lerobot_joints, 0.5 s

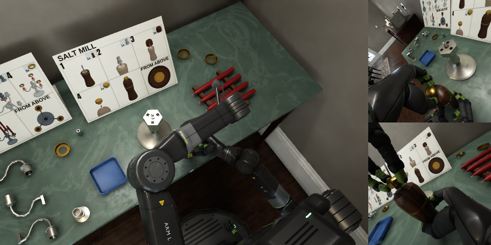R joints -5 10 -12 124 -151 42 -121, 436 -55 61, 32 88 -34, 94 -34 0, 38, tips 15 20 124, 24 72 125, 6 74 125, -10 43 56, -22 42 51. L joints 109 -11 -103 75 94 -114 154, 436 -54 177, 0 1 -100, -29 -96 -1, 27, tips 14 -26 124, 24 -68 126, 6 -67 125, -10 -42 57, -22 -41 51. Torso joints 275. Base. Camera 170 187 1055, 33 -25 -91, -50 -86 6
{"right_j1.pos": -4.8, "right_j2.pos": 10.2, "right_j3.pos": -12.3, "right_j4.pos": 124.0, "right_j5.pos": -150.7, "right_j6.pos": 41.8, "right_j7.pos": -121.5, "right_grip.pos": 39, "right_thumb_x.pos": 14.8, "right_thumb_y.pos": 20.2, "right_thumb_z.pos": 124.2, "right_index_x.pos": 23.8, "right_index_y.pos": 72.2, "right_index_z.pos": 125.3, "right_middle_x.pos": 5.5, "right_middle_y.pos": 73.7, "right_middle_z.pos": 125.1, "right_ring_x.pos": -10.3, "right_ring_y.pos": 43.0, "right_ring_z.pos": 56.1, "right_little_x.pos": -22.2, "right_little_y.pos": 42.1, "right_little_z.pos": 51.0, "left_j1.pos": 109.5, "left_j2.pos": -10.5, "left_j3.pos": -102.5, "left_j4.pos": 75.4, "left_j5.pos": 93.9, "left_j6.pos": -113.8, "left_j7.pos": 153.7, "left_grip.pos": 28, "left_thumb_x.pos": 14.2, "left_thumb_y.pos": -25.6, "left_thumb_z.pos": 124.1, "left_index_x.pos": 24.4, "left_index_y.pos": -68.4, "left_index_z.pos": 126.1, "left_middle_x.pos": 5.6, "left_middle_y.pos": -67.1, "left_middle_z.pos": 124.9, "left_ring_x.pos": -10.5, "left_ring_y.pos": -42.4, "left_ring_z.pos": 56.9, "left_little_x.pos": -22.3, "left_little_y.pos": -41.5, "left_little_z.pos": 50.7, "t1.pos": 275.1, "forward.pos": 0.0, "left.pos": 0.0, "turn_left.pos": 0.0}

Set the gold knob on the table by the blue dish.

{"right_j1.pos": -4.7, "right_j2.pos": 10.3, "right_j3.pos": -12.3, "right_j4.pos": 124.1, "right_j5.pos": -150.7, "right_j6.pos": 41.8, "right_j7.pos": -121.4, "right_grip.pos": 24, "right_thumb_x.pos": 17.5, "right_thumb_y.pos": 54.7, "right_thumb_z.pos": 112.2, "right_index_x.pos": 21.5, "right_index_y.pos": 53.3, "right_index_z.pos": 119.5, "right_middle_x.pos": 5.1, "right_middle_y.pos": 57.3, "right_middle_z.pos": 119.8, "right_ring_x.pos": -10.6, "right_ring_y.pos": 42.5, "right_ring_z.pos": 55.6, "right_little_x.pos": -21.8, "right_little_y.pos": 42.1, "right_little_z.pos": 51.1, "left_j1.pos": 110.2, "left_j2.pos": 6.6, "left_j3.pos": -99.3, "left_j4.pos": 105.1, "left_j5.pos": 69.3, "left_j6.pos": -91.2, "left_j7.pos": 108.8, "left_grip.pos": 32, "left_thumb_x.pos": 14.7, "left_thumb_y.pos": -24.5, "left_thumb_z.pos": 124.1, "left_index_x.pos": 23.4, "left_index_y.pos": -69.4, "left_index_z.pos": 125.1, "left_middle_x.pos": 6.6, "left_middle_y.pos": -69.7, "left_middle_z.pos": 125.0, "left_ring_x.pos": -10.3, "left_ring_y.pos": -40.2, "left_ring_z.pos": 65.2, "left_little_x.pos": -21.6, "left_little_y.pos": -38.9, "left_little_z.pos": 59.2, "t1.pos": 273.9, "forward.pos": 0.0, "left.pos": 0.1, "turn_left.pos": 0.0}
